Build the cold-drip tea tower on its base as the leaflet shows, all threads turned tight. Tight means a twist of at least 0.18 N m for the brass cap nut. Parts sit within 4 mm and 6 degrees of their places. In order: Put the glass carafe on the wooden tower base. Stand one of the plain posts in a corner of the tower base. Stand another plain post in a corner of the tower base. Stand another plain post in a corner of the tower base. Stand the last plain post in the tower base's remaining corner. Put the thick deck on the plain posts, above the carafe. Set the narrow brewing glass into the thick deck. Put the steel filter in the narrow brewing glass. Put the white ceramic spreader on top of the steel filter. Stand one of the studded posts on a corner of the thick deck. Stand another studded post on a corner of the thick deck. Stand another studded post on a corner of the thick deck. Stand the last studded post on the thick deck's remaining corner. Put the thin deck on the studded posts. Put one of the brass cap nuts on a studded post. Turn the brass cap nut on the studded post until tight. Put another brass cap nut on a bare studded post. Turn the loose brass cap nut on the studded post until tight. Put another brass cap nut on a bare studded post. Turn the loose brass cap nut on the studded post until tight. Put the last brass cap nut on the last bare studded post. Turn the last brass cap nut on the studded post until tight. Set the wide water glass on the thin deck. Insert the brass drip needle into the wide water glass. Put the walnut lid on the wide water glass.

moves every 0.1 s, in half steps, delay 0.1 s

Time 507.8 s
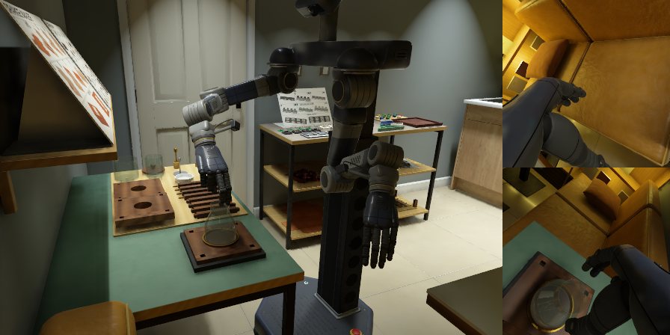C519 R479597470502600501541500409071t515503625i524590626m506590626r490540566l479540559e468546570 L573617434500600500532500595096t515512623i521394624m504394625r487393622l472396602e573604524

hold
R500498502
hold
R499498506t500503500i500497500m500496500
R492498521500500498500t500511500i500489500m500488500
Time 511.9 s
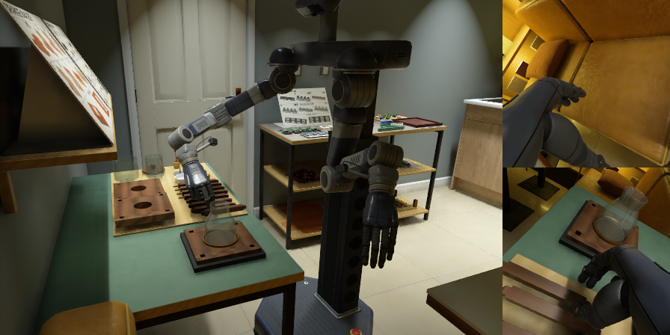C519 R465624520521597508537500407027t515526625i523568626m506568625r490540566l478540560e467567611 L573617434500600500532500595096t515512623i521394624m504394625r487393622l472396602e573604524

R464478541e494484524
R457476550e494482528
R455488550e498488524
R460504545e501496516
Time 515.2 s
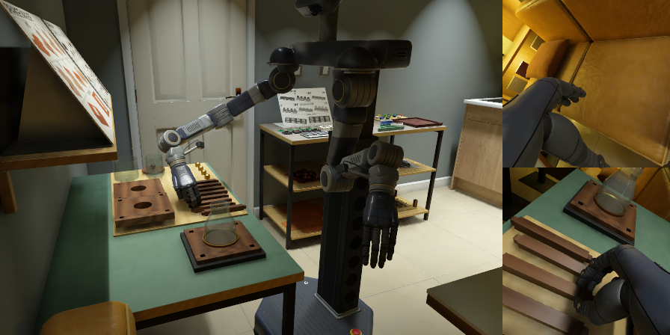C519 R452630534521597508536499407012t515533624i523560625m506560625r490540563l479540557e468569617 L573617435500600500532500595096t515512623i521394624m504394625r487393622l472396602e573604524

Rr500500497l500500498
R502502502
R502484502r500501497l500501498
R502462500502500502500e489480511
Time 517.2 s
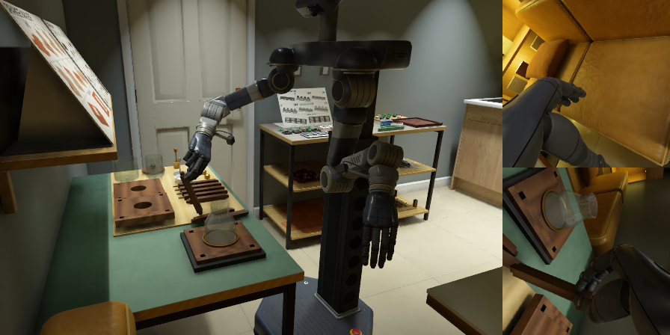C519 R451596509441577477537500407007t517536624i523554623m506562625r490543556l478542551e465561621 L573617435500600500532500595096t515512623i521394624m504394625r487393622l472396602e573604524

R505480468487500535500t498515494m500486493
R505480468487500535500t498516494
R503482466485500535500
R503484462485500535500t502510496i499494498m499498500
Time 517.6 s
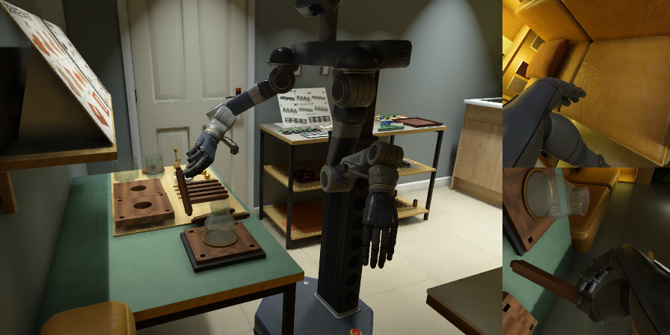C519 R451591501423557470537500407000t515544621i523554623m506553621r490543556l478542551e469570616 L573617435500600500532500595096t515512623i521394624m504394625r487393622l472396602e573604524

R508484451487500535500
R516484437487500535500t500494504i501500502m500502504r500498511l501497509
R525488422490500527500t500494504e521524426
R534492409492500519500t500497503i500498501m501499502e514506409
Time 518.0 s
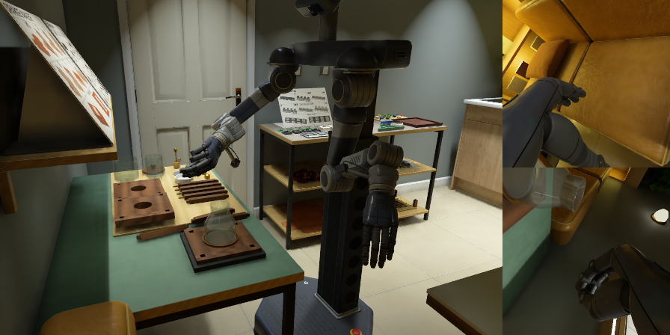C519 R453587489412532465537500407000t515544621i524553624m506554623r490541558l479540553e475579607 L573617435500600500532500595096t515512623i521394624m504394625r487393622l472396602e573604524

R536494411t500502501i500496500m500496501
R525498450t501505498i499497499m500498499r499500500
Rt501514495i498493498m499494497r500500497l500501498
Rt502517494i498492497m499493496r500500497l501500497
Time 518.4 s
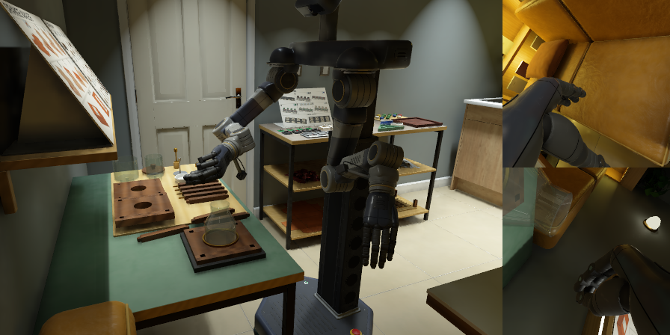C519 R459586472409523464537500407000t515542624i524551625m506552625r490541566l479539560e478579590 L573617434500600500532500595096t515512623i521394624m504394625r487393622l472396602e573604524

R500498504500500500500t501510497i499495498m500496498l501500498
R498498504503500494500t501503498i499499499m500500499
R493496507505498488500t500491500i500509500m501509500r500500501l500500501
R487494513508498483500t500483501i500515501m500515501r500500502l500500502
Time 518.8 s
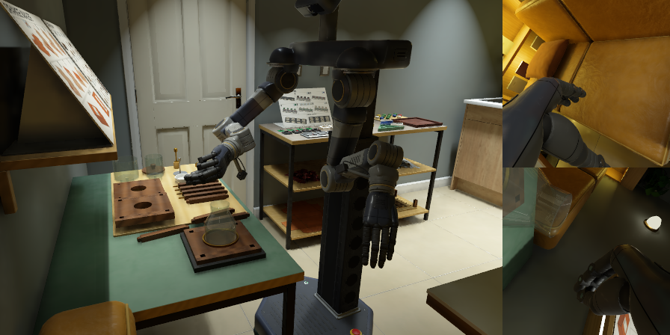C519 R459586473410525465537500407000t515544624i524551625m506552625r490540563l479539557e477579590 L573617435500600500532500595096t515512623i521394624m504394625r487393622l472396602e573604524

R482494517512498475500t500483501i501514500m500514501
R478492518515496471500i500509500r500500502
R478492520515496469500r500500501l500500501
R478494520515496469500
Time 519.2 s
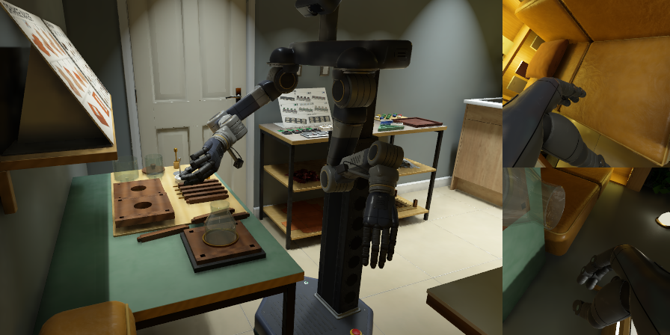C519 R455585476416543466539502408024t515527624i524566625m506567625r490540566l479539559e471571592 L573617434500600500532500595096t515512623i521394624m504394625r487393622l472396602e573604524

R476498518515496469500
R476502518515496467500
R476506518515496467500
R474514518515496469500e484462505
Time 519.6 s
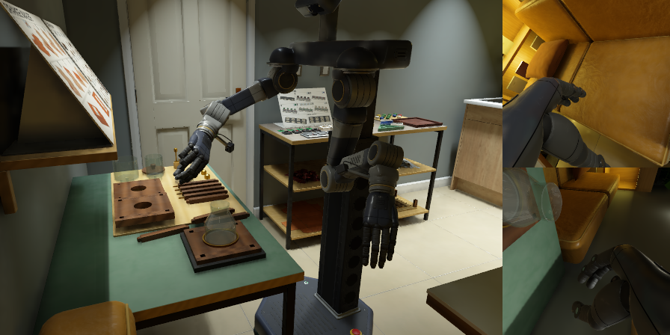C519 R450586480430565469542503409026t515526624i524568625m506568625r490540566l479539560e464561594 L573617434500600500532500595096t515512623i521394624m504394625r487393622l472396602e573604524

R474520518515496469500
R473528516515496467500
R473538514515496467500
R471552513513496469500
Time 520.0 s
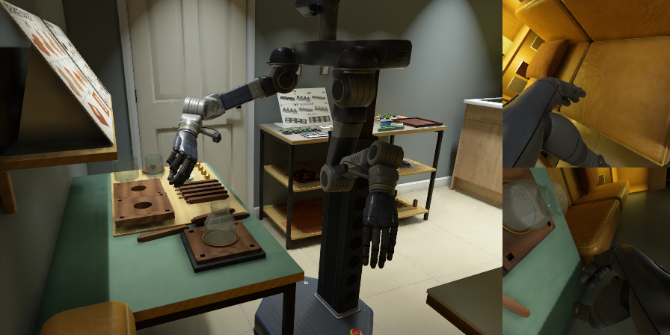C519 R444591483449582476546502411026t515526624i524568625m506568625r490540566l479539560e462555594 L573617434500600500532500595096t515512623i521394624m504394625r487393622l472396602e573603524

R471568513513496469500
R471580513513496471500
R473586510512496477500
R479584508510498483500
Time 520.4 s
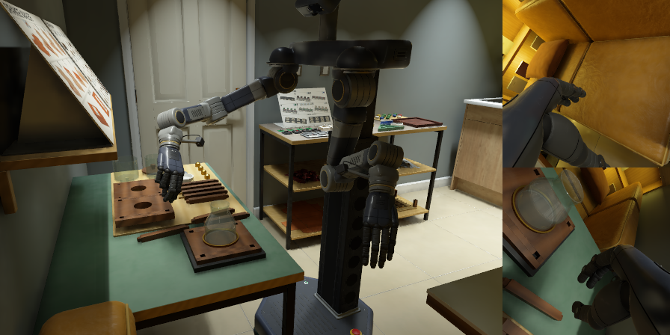C519 R438606486470594484549500413026t515526624i524568625m506568625r490540566l479539560e465559588 L573617434500600500532500595096t515512623i521394624m504394625r487393622l472396602e573603524

R487574507505498488500
R493556505503498494500
R498540504502500498500
R500520502
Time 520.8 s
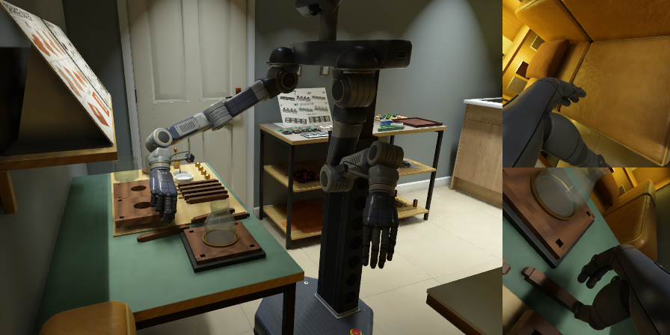C519 R435623487481597488550499414026t515526624i524568625m506568625r490540566l479539560e469562579 L573617434500600500532500595096t515512623i521394624m504394625r487393622l472396602e573603524

hold
R502498502
hold
hold
hold
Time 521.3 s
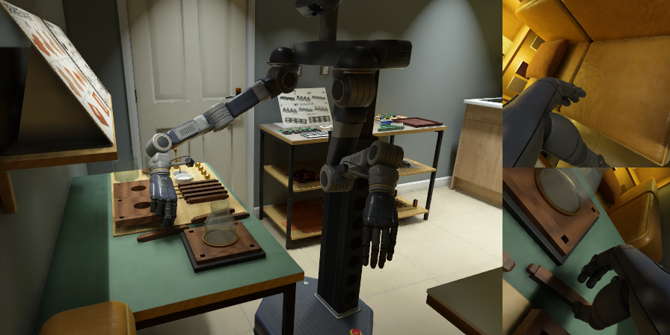C519 R435626487481597489550500413026t515526624i524568625m506568625r490540566l479539560e470562577 L573617434500600500532500595096t515512623i521394624m504394625r487393622l472396602e573603524

hold
R502498504
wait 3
R502510502
R502520500
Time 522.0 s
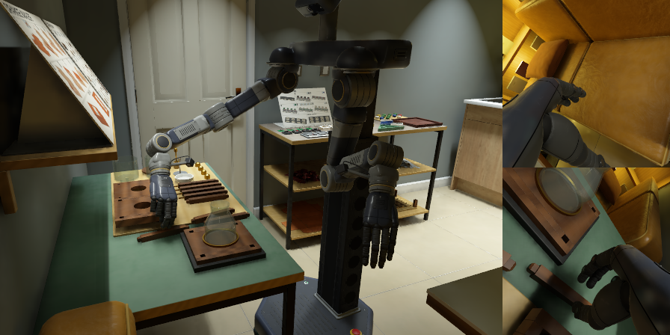C519 R435626488480597489550500413026t515526624i524568625m506568625r490540566l479539560e471563577 L573617434500600500532500595096t515512623i521394624m504394625r487393622l472396602e573603524

R504524500
R502522502
R502520502
R502518502
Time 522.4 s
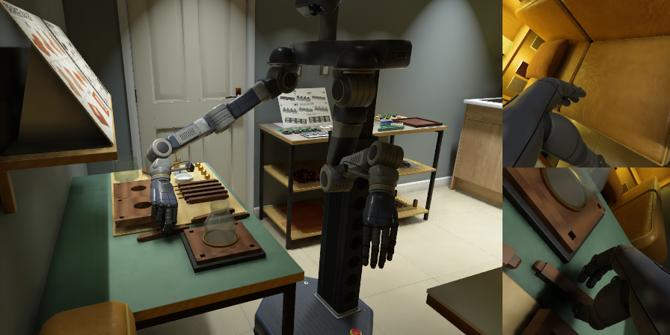C519 R435631487481597489550500413026t515526624i524568625m506568625r490540566l479539560e472564575 L573617434500600500532500595096t515512623i521394624m504394625r487393622l472396602e573603524

R502510502
hold
hold
hold
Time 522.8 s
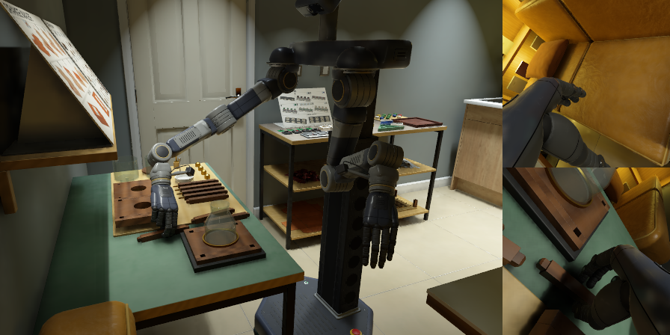C519 R435633487480597489550500413026t515526624i524568625m506568625r490540566l479539560e473564574 L573617434500600500532500595096t515512623i521394624m504394625r487393622l472396602e573603524

Rt500504500i500495500m500495500
hold
Rt500504500i500494500m500495500
Rt500504500i500494500m500495500
Ri500494500m500495500
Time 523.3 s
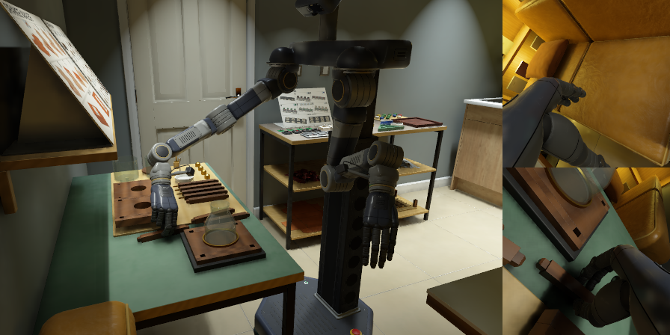C519 R435633487480597489550500413017t515530624i524562626m506562625r490540566l479539560e473564574 L573617434500600500532500595096t515512623i521394624m504394625r487393622l472396602e573603524

Rt500499500i500499500m500495500
Rt500506499i499497499m500498499r500500499l500500499
Rt501513496i498494497m500497497r500500497l500500498
Rt502519494i498492497m500495497l501500497
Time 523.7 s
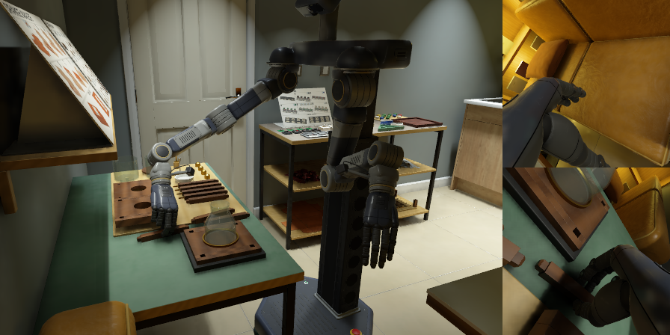C519 R435633487480597489550500413015t515530625i524560626m506560625r490540566l479539559e473564574 L573617434500600500532500595096t515512623i521394624m504394625r487393622l472396602e573603524

Rm500493497r500500497
Ri499491497m499492497r500500497l501501497
Ri499490497r500500497
Rr500500497l500500498
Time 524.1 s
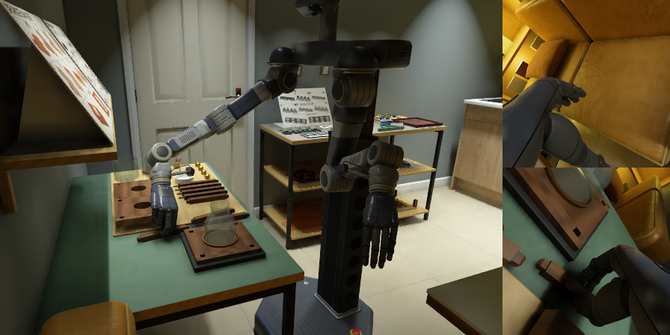C519 R435633487480597489550500413013t515532624i524560625m506560625r490540562l479539556e473564574 L573617434500600500532500595096t515512623i521394624m504394625r487393622l472396602e573603524

Rr500500497l500500498
hold
R502488502r500501498l500501498e492492505
R502470502
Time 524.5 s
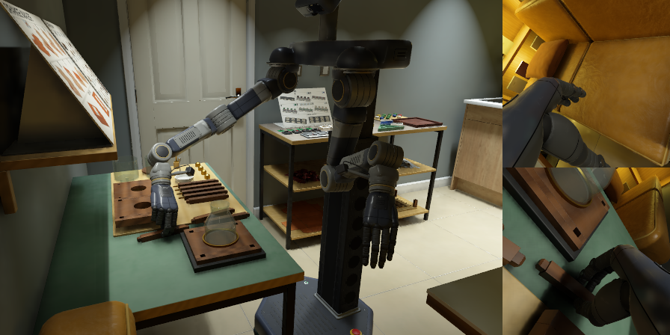C519 R435633487481597489550500413013t515532624i524559626m506560625r490540559l479540553e473564574 L573617434500600500532500595096t515512623i521394624m504394625r487393622l472396602e573603524

R503450506
R509438511r499501498l500501499
R522442524500502500500
R542456542500504500500
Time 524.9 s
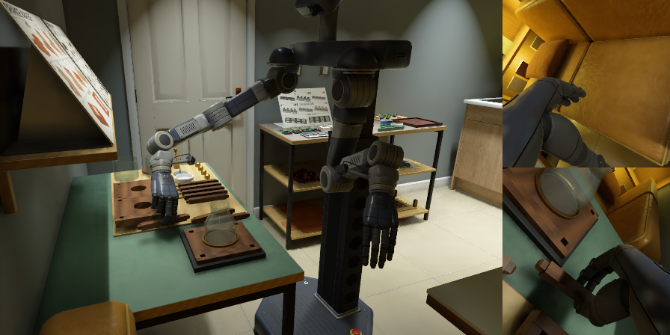C519 R436622488480597489550500413013t515532624i524559626m506560625r490542557l478541552e469562580 L573617434500600500532500595096t515512623i521394624m504394625r487393622l472396602e573604524

R559468557500506500500e486518593
R568476568500508498500e493518598
R567484578500508498500e503522597
R565490584500506498500e514526596
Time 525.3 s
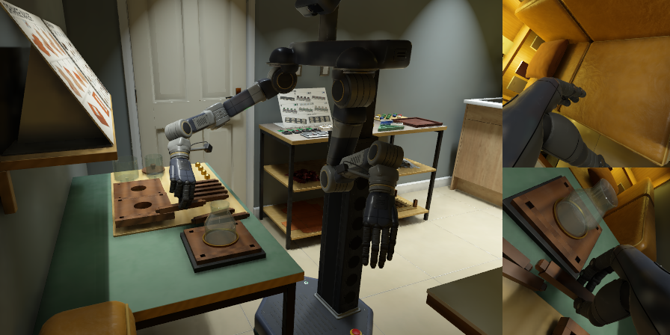C519 R449616502480597490545500411013t515532624i524559626m506560625r490542556l478541551e466566600 L573617435500600500532500595096t515512623i521394624m504394625r487393622l472396602e573604524

R558492588500506500500e524526592
R552498591500506500500e532526591
R544504590500506498500e540524588
R536514588502506498500e547524580
